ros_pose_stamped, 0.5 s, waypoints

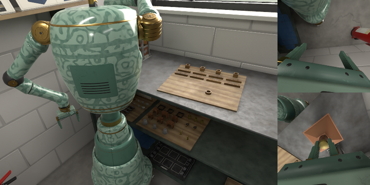R 539 3 1114, 0 0 -100, 86 50 0, 28. L 131 324 646, 0 1 -100, -56 83 0, 110. Base. Camera -834 -211 1497, 84 4 -54, 1 -100 -6
right_pose: {position: {x: 0.5389, y: 0.0032, z: 1.1144}, orientation: {x: -0.499, y: -0.867, z: 0.000, w: 0.001}}
right_gripper: {position: 0.0281}
left_pose: {position: {x: 0.1314, y: 0.3242, z: 0.6461}, orientation: {x: -0.291, y: 0.957, z: 0.004, w: 0.004}}
left_gripper: {position: 0.1100}
base: {forward: 0.0000, left: 0.0000, turn_left: 0.000}

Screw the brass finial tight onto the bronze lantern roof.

right_pose: {position: {x: 0.5387, y: 0.0030, z: 1.1162}, orientation: {x: -0.028, y: -1.000, z: 0.000, w: 0.000}}
right_gripper: {position: 0.0377}
left_pose: {position: {x: 0.1312, y: 0.3242, z: 0.6461}, orientation: {x: -0.291, y: 0.957, z: 0.004, w: 0.004}}
base: {forward: -0.0001, left: -0.0001, turn_left: 0.000}
